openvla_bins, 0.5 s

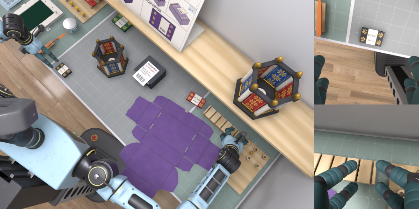R 347 138 1059, 39 -33 86, 81 56 -15, 25, tips 19 -20 131, 19 20 131, -19 21 131, -19 -21 131. L -520 -222 1067, 0 28 96, 84 51 -15, 112, tips 19 66 131, 19 -66 131, -19 -66 131, -19 66 131. Base. Camera 1154, 0 -28 -96

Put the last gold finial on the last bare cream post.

188 177 132 125 127 131 56 128 128 128 128 128 128 128 128 128 128 128 128 129 128 128 128 128 128 255 128 128 128 128 128 128 128 128 128 128 128 128 128 128 128
